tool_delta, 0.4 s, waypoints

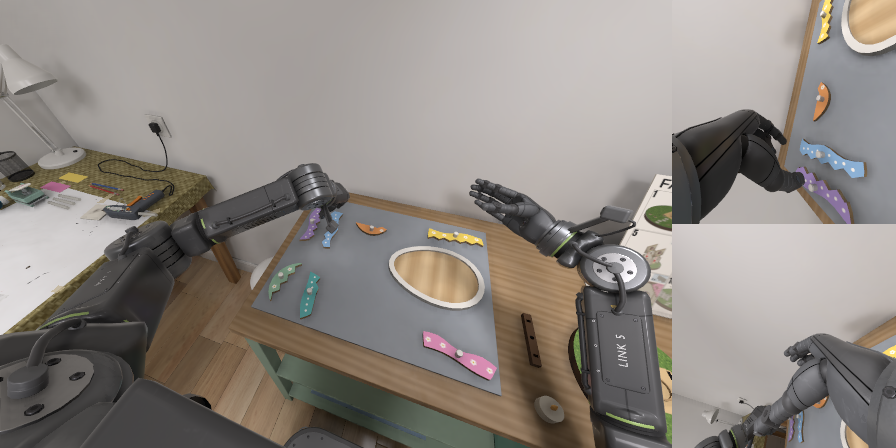R 272 290 367, -93 -14 35, 32 20 93, 81, tips 13 -10 103, 18 89 104, 3 90 105, -11 90 102, -24 88 86. L -13 442 492, -26 91 34, -74 4 -67, 28, tips 13 -11 105, 13 -67 105, 5 -37 63, -9 -33 56, -18 -33 50. Base. Camera 562, 0 71 71, 100 0 0

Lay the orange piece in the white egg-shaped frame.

R500500499500500500500 L574384527501500500496t500497500i500502500m500500500r500499499l501500499 B500500500
